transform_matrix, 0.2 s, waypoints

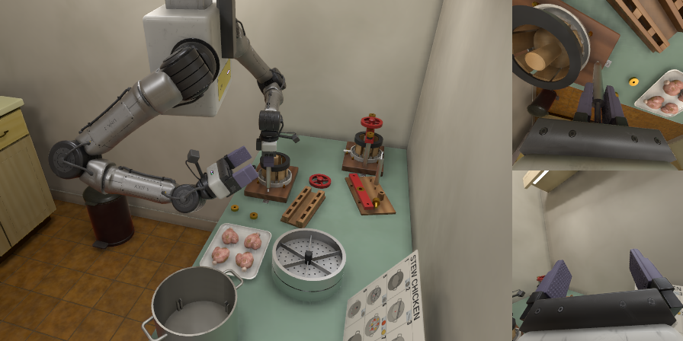R 199 -324 1256, 82 28 49, 28 -96 9, 94. L 222 123 988, 0 0 -100, 6 -100 0, 18. Base. Camera 308 -1129 1757, -9 84 -54, 99 11 0
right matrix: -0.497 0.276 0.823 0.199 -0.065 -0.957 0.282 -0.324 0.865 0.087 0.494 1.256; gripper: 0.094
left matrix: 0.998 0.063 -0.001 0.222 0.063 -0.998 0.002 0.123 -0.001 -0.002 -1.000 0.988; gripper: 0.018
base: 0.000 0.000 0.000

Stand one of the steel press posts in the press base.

left matrix: 0.998 0.063 -0.004 0.222 0.063 -0.998 0.001 0.123 -0.004 -0.001 -1.000 0.984; gripper: 0.000
